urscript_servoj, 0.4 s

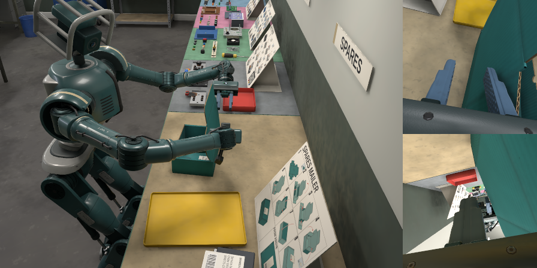R joints 90 36 -97 70 -27 59 -80, 569 -67 190, -2 88 -47, -100 -1 1, 0. L joints 55 31 -28 70 -76 89 -64, 561 145 188, 0 -88 -47, -100 -1 0, 38. Torso joints 349. Base. Camera 576 -1247 944, -7 84 -54, 100 8 0
servoj([1.5663, 0.6349, -1.6892, 1.2139, -0.4659, 1.0256, -1.3908]) # right
rq_move(255) # right
servoj([0.9620, 0.5402, -0.4966, 1.2287, -1.3286, 1.5595, -1.1114]) # left
rq_move(167) # left
set_torso([0.349])
set_base([0.000, 0.000, 0.0000])

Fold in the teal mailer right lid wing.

servoj([0.9910, 0.4880, -0.5262, 1.1952, -1.3551, 1.5309, -1.1044]) # left
rq_move(255) # left
set_base([0.000, 0.000, 0.0001])
